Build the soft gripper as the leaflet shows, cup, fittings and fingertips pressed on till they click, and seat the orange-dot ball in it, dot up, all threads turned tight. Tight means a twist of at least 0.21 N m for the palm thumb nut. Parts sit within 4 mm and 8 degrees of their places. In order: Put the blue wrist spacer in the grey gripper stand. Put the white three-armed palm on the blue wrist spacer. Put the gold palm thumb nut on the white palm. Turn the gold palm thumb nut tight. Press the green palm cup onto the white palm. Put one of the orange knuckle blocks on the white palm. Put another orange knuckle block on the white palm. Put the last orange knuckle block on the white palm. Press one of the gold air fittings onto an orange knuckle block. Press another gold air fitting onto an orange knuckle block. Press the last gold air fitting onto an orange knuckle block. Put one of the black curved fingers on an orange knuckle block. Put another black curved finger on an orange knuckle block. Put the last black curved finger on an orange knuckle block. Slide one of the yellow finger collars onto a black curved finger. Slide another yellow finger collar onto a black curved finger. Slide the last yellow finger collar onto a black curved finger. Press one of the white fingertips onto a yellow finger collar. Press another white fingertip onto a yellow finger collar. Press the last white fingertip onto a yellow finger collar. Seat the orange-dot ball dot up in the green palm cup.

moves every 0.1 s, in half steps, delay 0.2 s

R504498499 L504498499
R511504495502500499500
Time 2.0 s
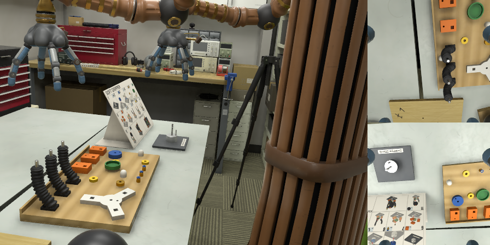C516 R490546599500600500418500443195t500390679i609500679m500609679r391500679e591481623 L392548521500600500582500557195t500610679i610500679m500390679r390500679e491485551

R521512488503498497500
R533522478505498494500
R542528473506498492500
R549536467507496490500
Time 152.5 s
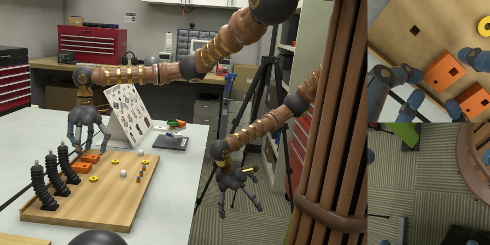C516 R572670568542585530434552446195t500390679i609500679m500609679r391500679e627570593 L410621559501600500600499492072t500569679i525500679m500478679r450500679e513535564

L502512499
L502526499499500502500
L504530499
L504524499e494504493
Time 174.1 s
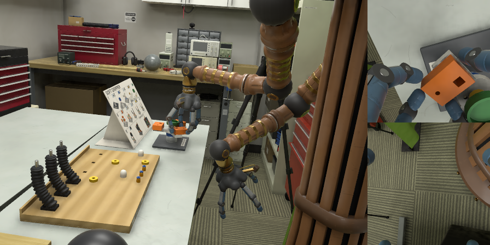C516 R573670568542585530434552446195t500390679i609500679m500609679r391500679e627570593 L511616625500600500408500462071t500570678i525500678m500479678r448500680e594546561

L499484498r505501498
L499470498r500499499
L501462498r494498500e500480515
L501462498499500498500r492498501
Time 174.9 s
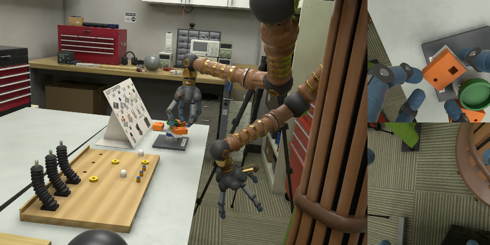C516 R573670568542585530434552446195t500390679i609500679m500609679r391500679e627569592 L511607625500600500408500462071t500570678i525500678m500479678r450499678e595542564

Li499500500
hold
L501498496t500497501m500497501r503501500
L495496483500498500500t500492501r509501500
L487494468t500488500m500498500r512500500
L478492454500496500500t500488500r513500500
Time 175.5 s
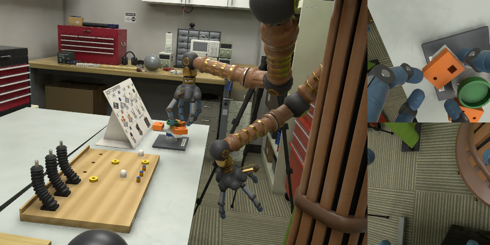C516 R573670568542585530434552446195t500390679i609500679m500609679r391500679e627569592 L510605625500600500408500462072t500569679i525500679m500477679r450500679e595542564

L475492443500494500500t500487500r513500500e498510494
L469492430500494500500t500488500r513500500e496510495
L465488421500494500500t500487500r506500500e490516493
L460488412500492500500t500487500r507500499e485518490
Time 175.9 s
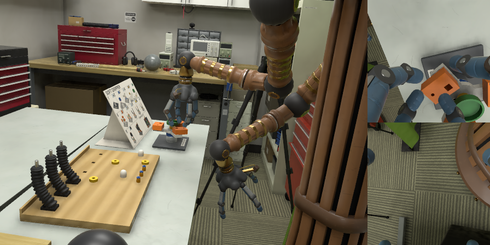C516 R573670568542585530434552446195t500390679i609500679m500609679r391500679e627570592 L505604614500600501409500458056t500551679i525500679m500476679r467500679e595544562

L457488408498492501500t500487500e487500504
L456488404498492501500t500487500e488486516
L456492404498492501500t500493500i499500500m500501500e479498512
L456502404498492501500t500497498i493500497m500506497r507500497e469516501
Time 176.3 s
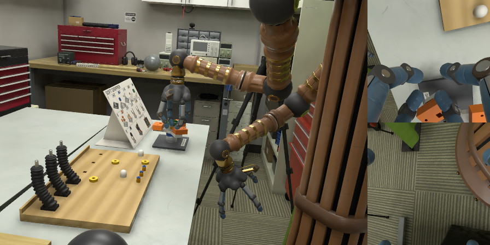C516 R572670568542585530434552446195t500390679i609500679m500609679r391500679e627569592 L496601594500600501412500453039t500534679i525500679m500476679r475500679e594547560

L456512404498492501500t500497500i501500500m500499500r500500501e464524492
L456518406498492499500t500497499i498500499m500502499r502500499e459526489
L456522406498492499500t500492497i492500496m500508496r508500496e457528489
L456524406500492500500t500498500i502500501m500498501r498500501e459528487
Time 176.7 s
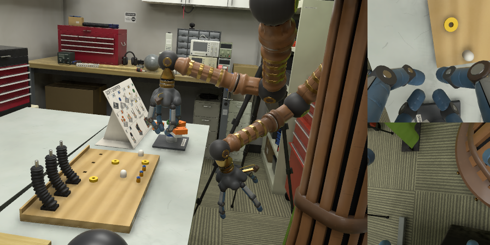C516 R572670568542585530434552446195t500390679i609500679m500609679r391500679e627570593 L487602576500600501414500448031t500529678i521500678m500478677r478500678e589549561

L459526408501492502500t500499500i499500500m500501500r501500500e458528485
L461534414499492502500t500496498i495500497m500505497r505500497e460528482
L465544423498492501500t500500501i504500501m500496501r496500501e462528482
L478554444500494500500t500502502m500494503e476522482
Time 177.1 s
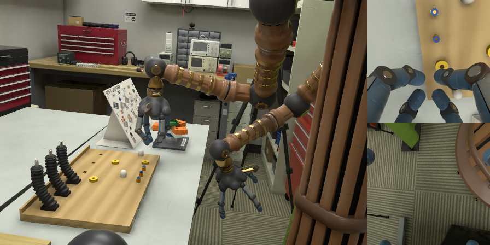C516 R572670568542585530434552446195t500390679i609500679m500609679r391500679e627570592 L476608553500600501418500443025t500524678i520500677m500480677r480500677e580555558

L488560466500496500500e491518482
L496556487e499516482
L501548496499498502500r499500501e505522474
L502538499i501500501e505520476
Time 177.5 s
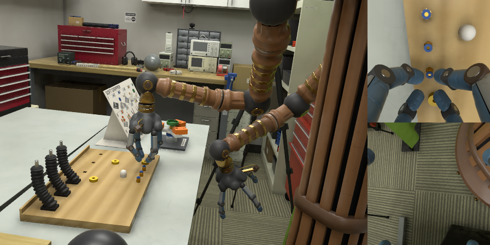C516 R572670568542585530434552446195t500390679i609500679m500609679r391500679e627570593 L472619543501600501420501440029t500525679i523500678m500476679r476500678e574561553

L502526499
L502512499
hold
hold
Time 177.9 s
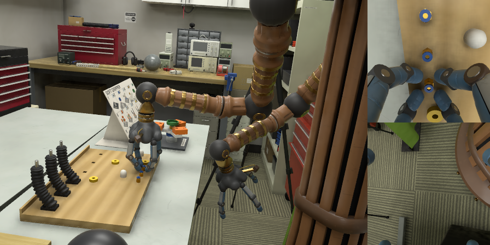C516 R572670568542585530434552446195t500390679i609500679m500609679r391500679e627570593 L471629542500600500421500439029t500525679i525500679m500476679r475500679e575564549

Lt500497500i497500500m500503500r503500500
Lt500495500i494500500m500505500r505500500
Lt500495500m500505500r505500500
Lt500495500i494500500m500506500r506500500
Lt500495500i494500500m500506500r506500500
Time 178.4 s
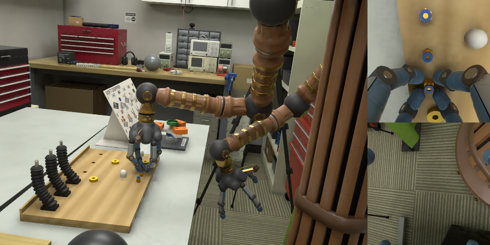C516 R572670568542585530434552446195t500390679i609500679m500609679r391500679e627570593 L471629542500600500421500439023t500521679i522500679m500479679r478500679e575564549

Lt500495500i494500500m500506500r506500500
Lt500495500i493500499m500506499r506500499
Lt500499500i493500499m500501499r501500499
Lt500496498i494500497m500506497r506500497
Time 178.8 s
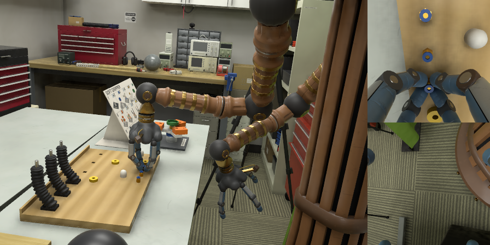C516 R572670568542585530434552446195t500390679i609500679m500609679r391500679e627570593 L471629542500600500421500439012t500516679i515500680m500484680r484500680e575564549

Lt500491494i488500492m500514492r514500492
Lt500490494i486500491m500516491r517500491
L502494499
L502488499
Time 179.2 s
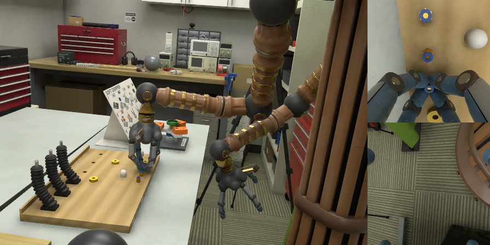C516 R572670568542585530434552446195t500390679i609500679m500609679r391500679e627570593 L471629542500600500421500439009t500514679i513500679m500486679r485500679e575564549

L502482499
L502480499
L502472501
L502464508
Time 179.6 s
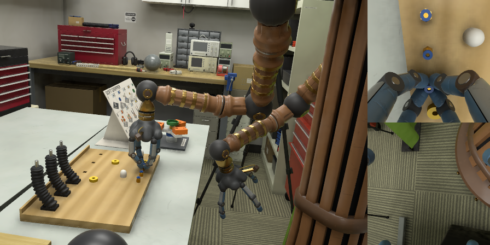C516 R572670568542585530434552446195t500390679i609500679m500609679r391500679e627570593 L471626542500600500421500439008t500514679i513500679m500486679r485500679e575564549

L507458525e499482519
L512456540e505476526
L517456560e510474526
L520460576500502500500e512472528
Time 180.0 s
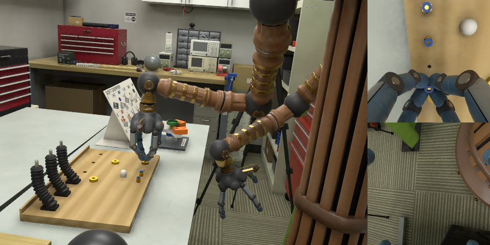C516 R572670568542585530434552446195t500390679i609500679m500609679r391500679e627570592 L472620545500600500421500439008t500514679i513500679m500486679r485500679e575562551

L521462588e515468531
L523466595e515464531
L526468599e515464531
L526470599502502499500e513464530
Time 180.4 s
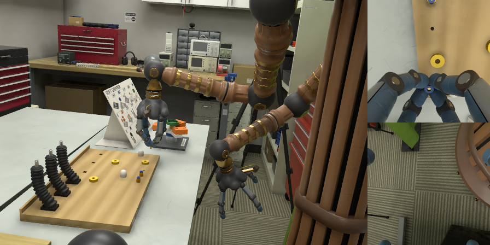C516 R572670568542585530434552446195t500390679i609500679m500609679r391500679e627570592 L476610564500600500420500439008t500514679i513500679m500486679r485500679e579556557

L524470599e508464529
L524470599e506462529
L524472599e504460530
L524470599500502500500e503460530
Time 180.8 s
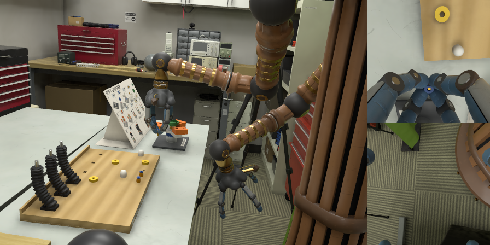C516 R572670568542585530434552446195t500390679i609500679m500609679r391500679e627570593 L481604584500600500420500440008t500514679i513500679m500486679r485500679e582548564

L524470599i485499492r516501491e498460530
L524472599e496460528
L524470597i485499491e493458527
L524470597502502501500t500490494m500516491r517500490e489458528
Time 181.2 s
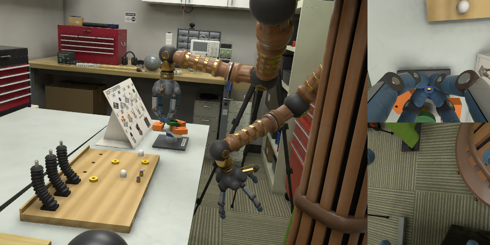C516 R572670568542585530434552446195t500390679i609500679m500609679r391500679e627570593 L487598609500600499420500441008t500514679i513500679m500486679r485500679e583539570

L524470599t500489494i483500489m500518490r519500489e485458527
L526472599t500488493i482500489m500519489r520500488e479458527
L524476597i481500488m500520488r521501487e474458526
L523482593e468460526
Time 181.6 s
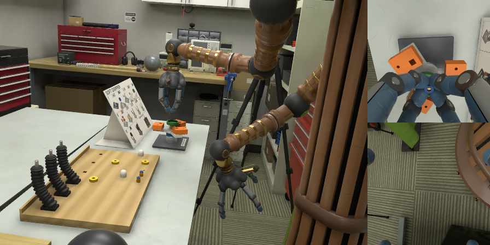C516 R572670568542585530434552446195t500390679i609500679m500609679r391500679e627570592 L492591632500600499419499441008t500514678i513500679m500486679r486500679e581530576

L520492584e465466523
L519502572504502499500e465474516
L512520549
L508532527
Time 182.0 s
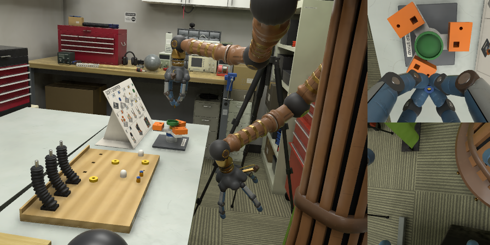C516 R572670568542585530434552446195t500390679i609500679m500609679r391500679e627570592 L496589650500600499419499441008t500514678i513500679m500486679r486500679e575521582

L505534509
L502528499
L501516496
hold
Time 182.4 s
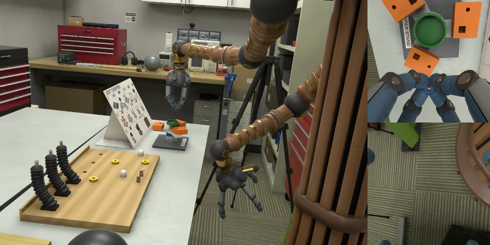C516 R572670568542585530434552446195t500390679i609500679m500609679r391500679e627570592 L498595658500600500419500442008t500514678i513500679m500486679r486500679e571520583

L499498498
hold
hold
L501502498
L501508498
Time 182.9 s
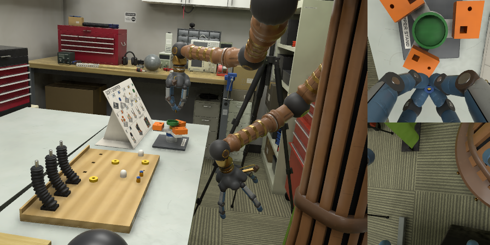C516 R573670568542585530434552446195t500390679i609500679m500609679r391500679e627570592 L498597658500600500419501442008t500514678i513500679m500486679r486500679e570522582

L501510498
L499508498
L499508498
L501508496
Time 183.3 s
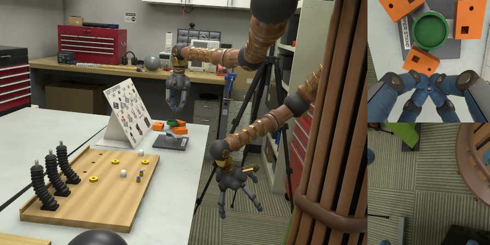C516 R573670568542585530434552446195t500390679i609500679m500609679r391500679e627570592 L498599658500600500418501442008t500514678i513500679m500486679r486500679e570522582

L501508496
L501508498
L502510499
L502510499
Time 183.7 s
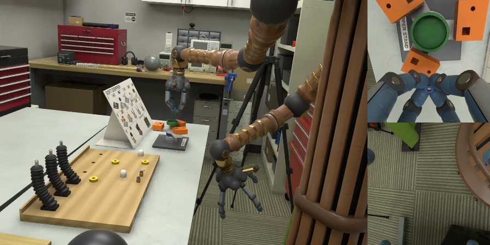C516 R573670568542585530434552446195t500390679i609500679m500609679r391500679e627570592 L498601658500600500419501442008t500514678i513500679m500486679r486500679e570523581

L501508498
L501506498
L501508498
L499508498e490496503
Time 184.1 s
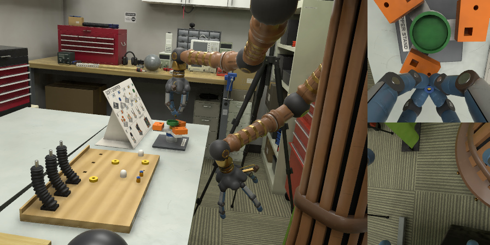C516 R572670568542585530434552446195t500390679i609500679m500609679r391500679e627570592 L498603658500600500419501442008t500514678i513500679m500486679r486500679e569524581

L499510498
L501508498
L501508498t499488492i481499488m499519488
L501506498
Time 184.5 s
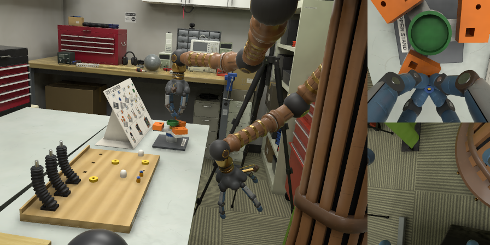C516 R572670568542585530434552446195t500390679i609500679m500609679r391500679e627570593 L498606658500600500419501442008t500514678i513500679m500486679r486500679e568524581

L501506498
L501506498t499488493
L501508498
L501510498
